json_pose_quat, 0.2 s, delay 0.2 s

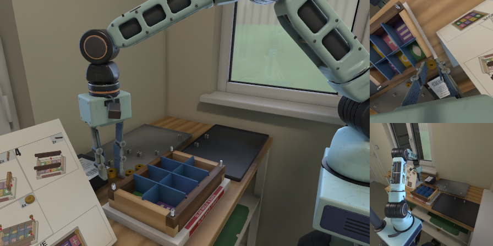R 545 277 918, 1 0 -100, 29 96 0, 29. Base. Camera 128 668 1237, 45 -82 -35, -87 -49 2
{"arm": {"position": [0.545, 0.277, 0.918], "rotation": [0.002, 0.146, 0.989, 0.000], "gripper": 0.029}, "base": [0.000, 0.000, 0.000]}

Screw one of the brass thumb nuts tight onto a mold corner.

{"arm": {"position": [0.544, 0.277, 0.909], "rotation": [0.002, 0.150, 0.989, 0.004], "gripper": 0.019}}
